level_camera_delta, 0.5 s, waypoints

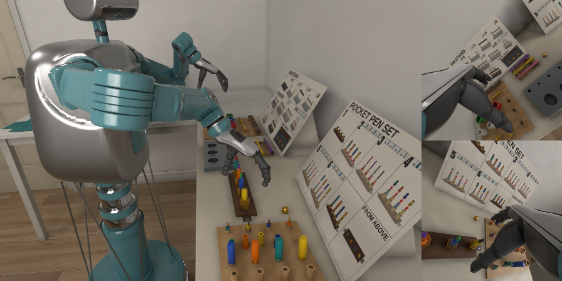R 66 384 629, 0 100 0, 89 0 -46, 96, tips 16 -11 123, 24 106 124, 6 105 126. L -14 267 1147, 0 100 0, -100 0 -3, 96, tips 15 12 123, 21 -106 124, 4 -106 125. Base. Camera 492, -3 40 92, 100 7 0

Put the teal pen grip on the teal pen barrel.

R490500465500500500479t499516501i500484501m500488500 L501500500500500500500 B500500500
